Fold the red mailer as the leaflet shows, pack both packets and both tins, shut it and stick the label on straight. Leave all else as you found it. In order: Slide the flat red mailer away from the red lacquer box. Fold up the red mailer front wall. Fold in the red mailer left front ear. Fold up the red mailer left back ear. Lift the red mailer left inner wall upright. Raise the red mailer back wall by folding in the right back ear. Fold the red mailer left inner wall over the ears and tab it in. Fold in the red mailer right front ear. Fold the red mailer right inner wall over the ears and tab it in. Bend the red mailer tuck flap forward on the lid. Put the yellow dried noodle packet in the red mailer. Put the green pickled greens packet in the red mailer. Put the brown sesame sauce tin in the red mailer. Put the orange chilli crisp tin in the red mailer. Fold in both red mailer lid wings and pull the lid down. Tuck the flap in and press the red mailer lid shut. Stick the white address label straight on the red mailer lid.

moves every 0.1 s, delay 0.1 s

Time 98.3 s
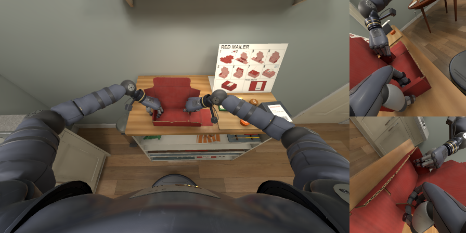C557 R523650356500593537400500500000t518542606i519556608m506545563r490543556l478542551e604598289 L470649348501600495400501503014t516468625i523440624m506439624r490457554l478458550e394587298 E500557

L494526500495498496500r500503513
L493527500t498495499r499501515
L493528500r499501517l501500502
Lt498493498r499500518
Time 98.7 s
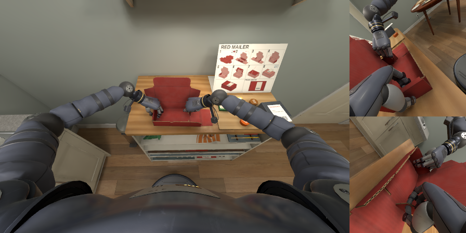C557 R523650356500593537400500500000t518542606i519556608m506545563r490543556l478542551e604598289 L470649348506600497400506502017t515471625i524439626m506440625r490459554l478461557e393588297 E500557

L494522500493499502500t499492498r500500519
L494516500492500503500t499492498r500499520l500500502
L496511500492500504500t500493498r499498519
L497508500494499505500t500494499r499497517e504495506
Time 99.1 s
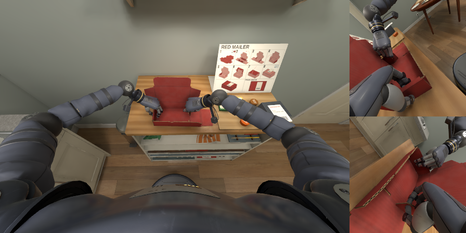C557 R523650356500593537400500500000t518542605i519556608m506545563r490543556l478542551e605598289 L470648348504600497400504502012t514467624i524439626m506440625r491462562l478461559e393587296 E500557

L499509500r499496516
Lt500498500r499495514
Lt501499500
Lt501500500m501500500r499495510
